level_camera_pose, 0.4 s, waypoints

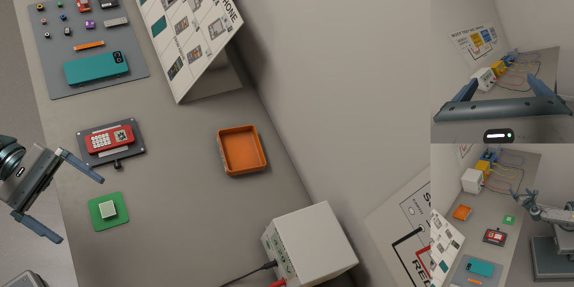R -171 725 257, 85 11 -51, -52 30 -80, 110. Base. Camera 975, 8 88 48, 100 -9 0
R457681314585511449448530420110 B500500500

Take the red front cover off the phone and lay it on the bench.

R455699341594530485481511402066
